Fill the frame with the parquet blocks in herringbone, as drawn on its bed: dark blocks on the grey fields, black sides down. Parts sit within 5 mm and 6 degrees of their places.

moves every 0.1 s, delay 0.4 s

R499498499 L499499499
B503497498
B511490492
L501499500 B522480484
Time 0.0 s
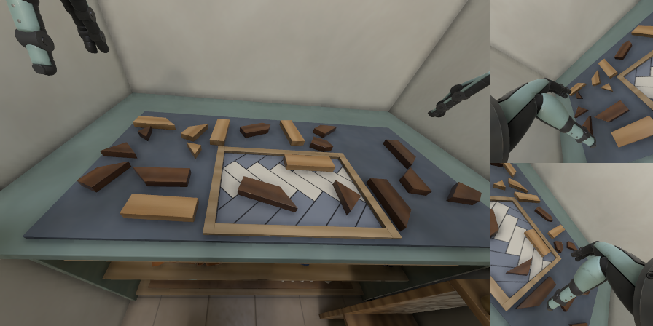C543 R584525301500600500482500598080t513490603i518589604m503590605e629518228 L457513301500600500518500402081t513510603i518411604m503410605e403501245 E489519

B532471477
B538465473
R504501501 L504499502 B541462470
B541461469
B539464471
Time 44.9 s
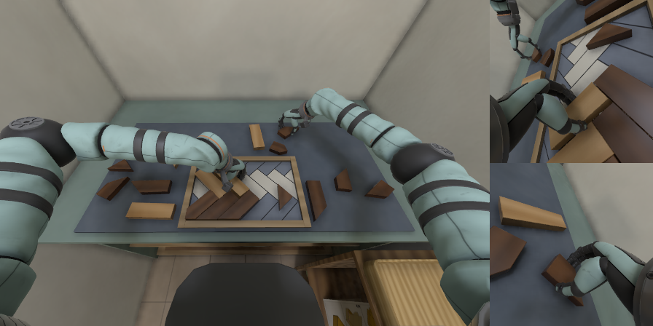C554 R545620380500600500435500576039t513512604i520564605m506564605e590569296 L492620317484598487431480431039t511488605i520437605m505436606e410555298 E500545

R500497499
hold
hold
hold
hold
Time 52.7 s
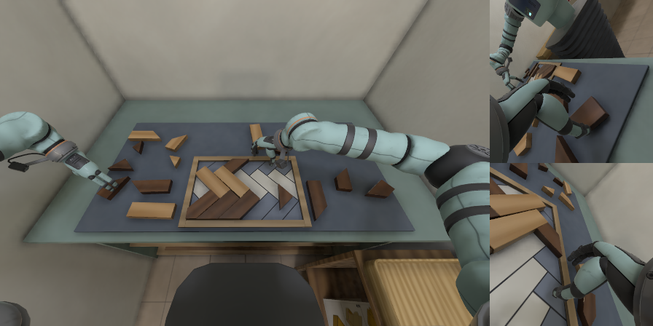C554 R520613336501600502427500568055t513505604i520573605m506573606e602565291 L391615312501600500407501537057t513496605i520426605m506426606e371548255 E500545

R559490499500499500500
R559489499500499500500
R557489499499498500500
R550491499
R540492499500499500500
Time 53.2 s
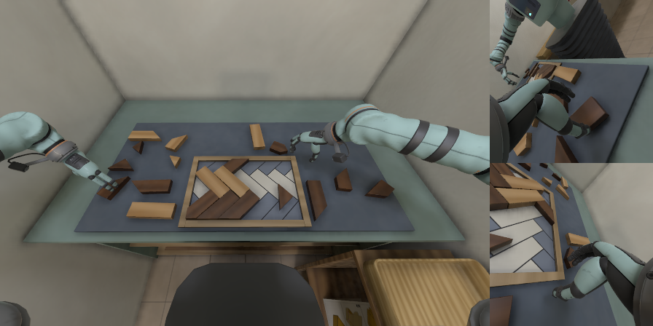C554 R552608336500600501425500566055t513505604i520573605m506573606e622554274 L391615312501600500407501537057t513496605i520426605m506426606e371548255 E500545

R526494499
R513497499
R505498499
hold
hold
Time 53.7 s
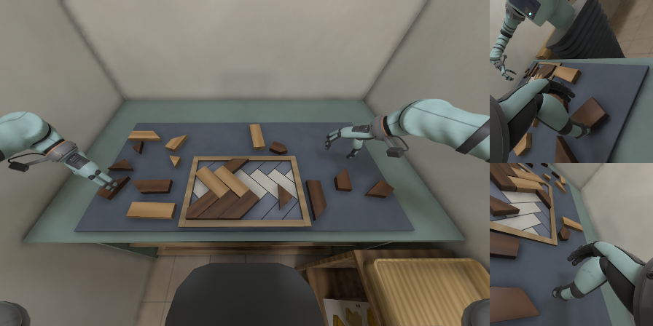C554 R579603336500600500423499564055t513505604i520573605m506573606e630547259 L391615312501600500407501537057t513496605i520426605m506426606e370548255 E500545

L500498499
hold
R499499499
hold
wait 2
L500505499
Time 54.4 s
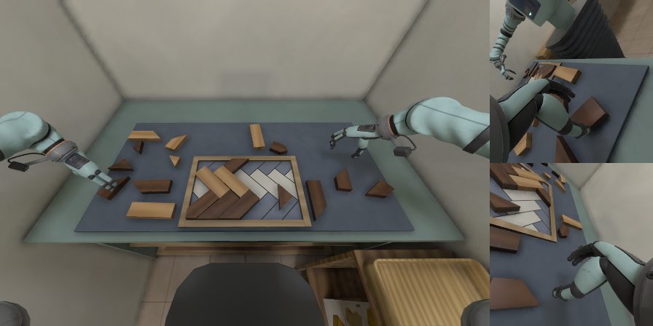C554 R581603336500600500423500564055t513505604i520573605m506573606e631546258 L391614312501600500407501537057t513496605i520426605m506426606e370548255 E500545

L499511500t500498500i500502500m500503500
L499513500t500495500i500504500m500505500
R500499499 L500512500i500504500
L500507499t500496500i500505500m500505500
L501502499t500496500i500505500m500505500
L501500499t500496500i500505500m500506500
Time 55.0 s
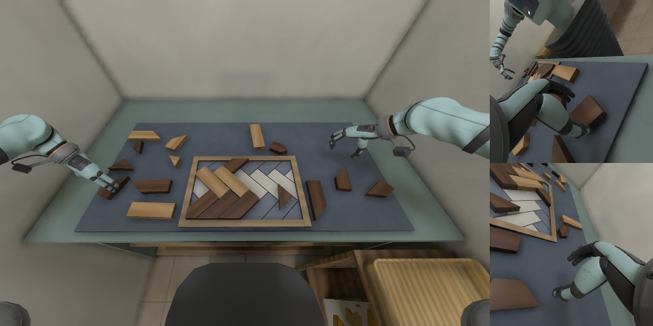C554 R581603336500600500423500564055t513505604i520573605m506573606e631546258 L390617312501600500407501537057t513495605i520426605m506426606e371550256 E500545

Lt500496500i500505500m500506500
Lt500501500i500505500m500501500
Lt499500500i500501500m500501500
Lt500491499i499503499m500505498
L500498499t501481497i499507499m500509497
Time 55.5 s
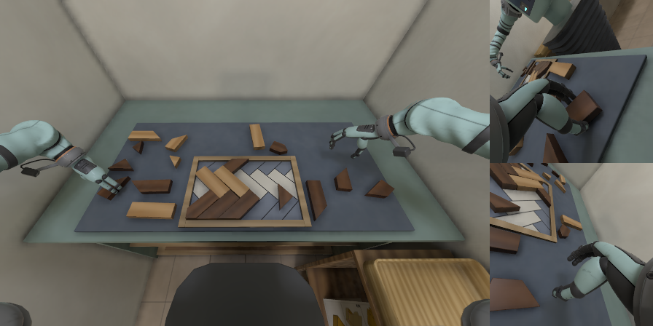C554 R581603336500600500423500564055t513505604i520573605m506573606e631546258 L390621313501600500407501537043t513490605i520434605m506434606e371552256 E500545

L500495499t502476495i499510498m499511496
L500491499
L500486499t502477495i499511498m499512497
L501483498
L500487498t501477495m500512497
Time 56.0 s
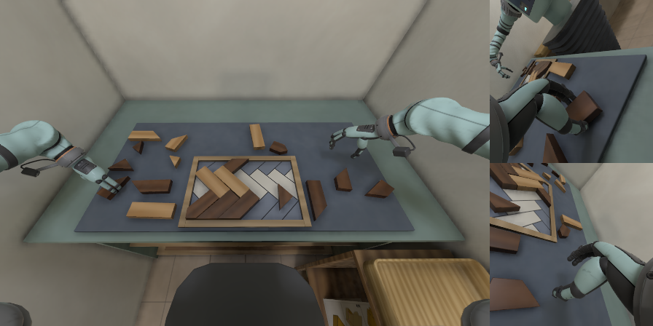C554 R581603336500600500423500564055t513505604i520573605m506573606e631546258 L390621313501600500407501537040t513489604i520436605m506436605e371552256 E500545

L500492499
hold
hold
hold
hold
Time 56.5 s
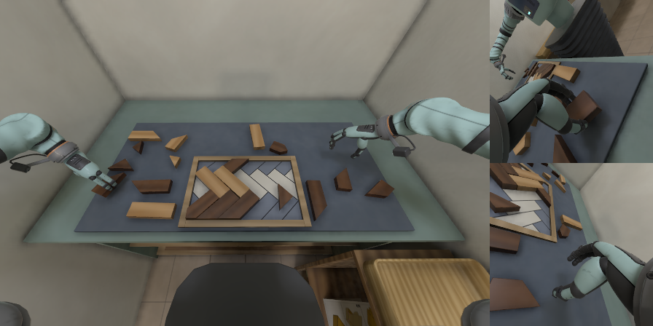C554 R581603336500600500423500564055t513505604i520573605m506573606e631546258 L390615312501600500407500537039t513488604i520436605m505437605e371549255 E500545

hold
L500498499
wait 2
L508493501500501501500
L518488504500503501500
L530490508500504500500
L541495511500505500500
L549498513500507500500
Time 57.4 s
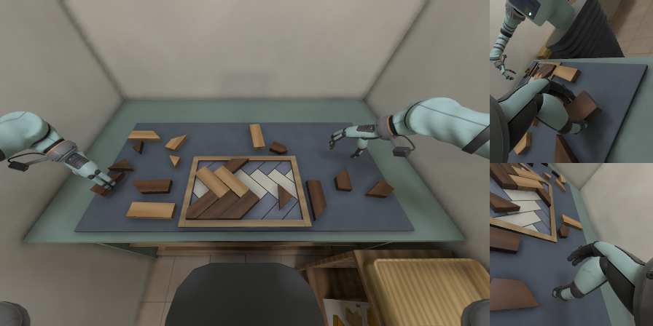C554 R581603336500600500423500564055t513505604i520573605m506573606e631546258 L391614313500600500407500537039t513488604i520436605m505436605e371549255 E500545

L554498515500507499500
L555498516500507499500
L555498515500508500500e522510533
L555498514501508500500e526509535
L555498515501507500500e530510535
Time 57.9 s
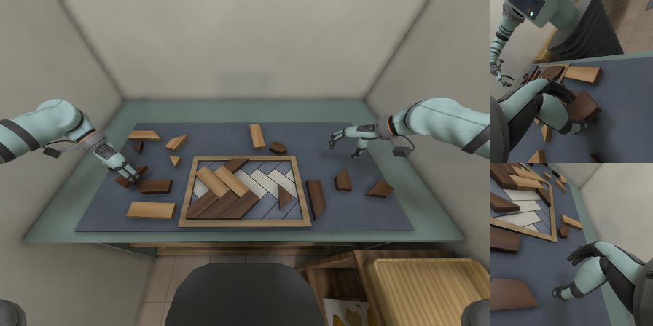C554 R581603336500600500423500564055t513505604i520573605m506573606e631546258 L412612319500600500412500547039t513488604i520436605m505436605e374551263 E500545

L555499515500507499500e535511535
L555500515500508499500e539510534
L555500515500507500500
L553501515501507500500
L546501513501506499500
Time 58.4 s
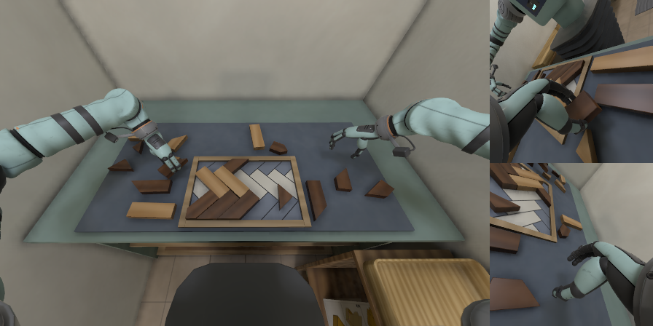C554 R581603336500600500423500564055t513505604i520573605m506573606e631546258 L442612328499600500419500559039t513488604i520436605m505436605e386557281 E500545

L536501509501505499500
L522501505501503500500
L511501502
L504500500500501499500
hold
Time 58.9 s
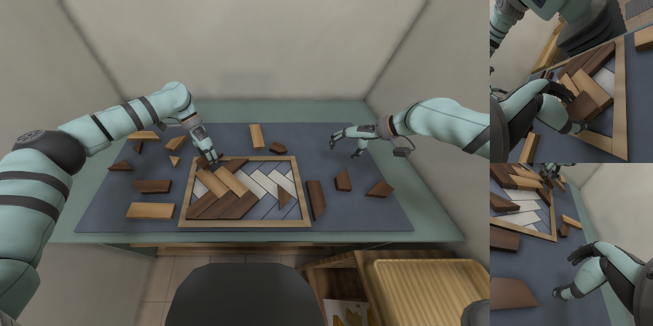C554 R581603336500600500423500564055t513505604i520573605m506573606e630546257 L471613336500600499428500569039t513488604i520436605m505436605e409561297 E500545

hold
hold
hold
hold
L497498499
hold
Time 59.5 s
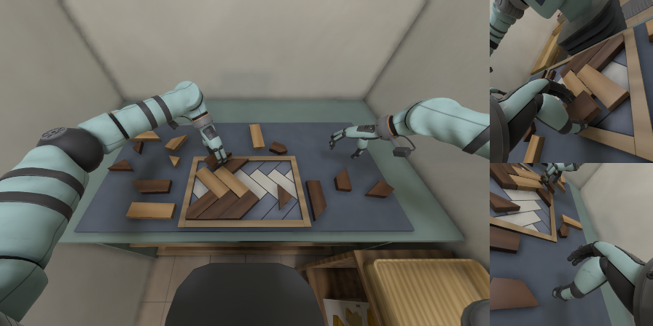C554 R581603336500600500423500564055t513505604i520573605m506573606e630546257 L476614338500600499430501571039t513488604i520436605m505436605e417562300 E500545

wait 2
R499497498
Re500500502 L499497499e499500502
R499497499e500503502 Le497503504
Re501508502 Le495507505
Re501509501 Le494509506
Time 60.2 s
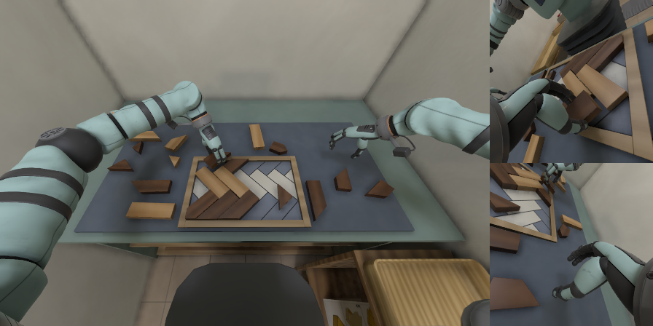C554 R581603336500600500423500564055t513505604i520573605m506573606e630546257 L475613338500600499430501571039t513488604i520436605m505436605e416562300 E500545

Re501509501 Le494510506
Re501510501 Le495509506
R499498498e500509502 L499498498e496508506
Re500508503 Le498507505
R500499499 L500499499
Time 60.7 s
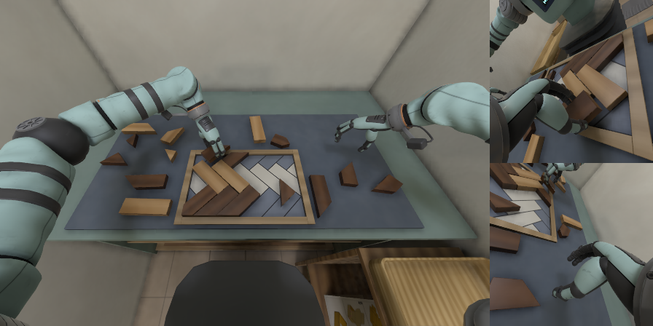C556 R581595332500600500423500564055t513505604i520573605m506573606e631540253 L475605333500600499430500571039t513488604i520436605m505436605e414556297 E500545

hold
hold
R499499499
L499499499
hold
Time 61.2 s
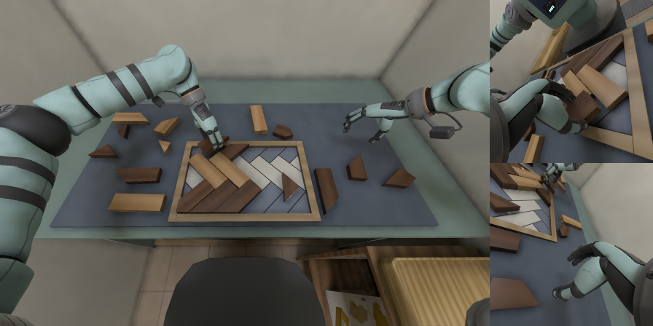C558 R581587327500600500423500564055t513505604i520573605m506573606e631535248 L475598329500600499430500571039t513488604i520436605m505436605e411553295 E500545

L499502499
L498508499500499501500
L498510499499499501500t500477495
L499508499
L500505498
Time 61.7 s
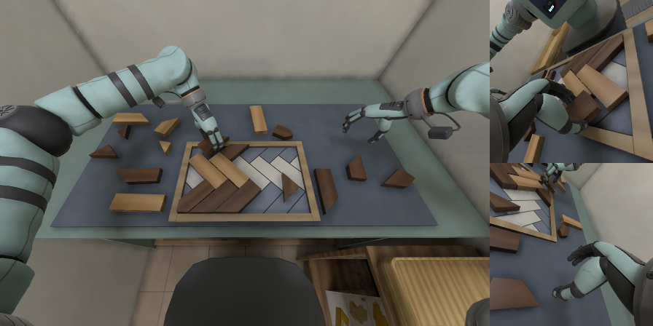C558 R581588328500600500423500564055t513505604i520573605m506573606e631536249 L475598329500600499430501571039t513488604i520436605m505436605e411553296 E500545

L499502495
L499501494500500499500
R499498498 L498501495498500497500
L498501498495500495500
L497502501493500493500
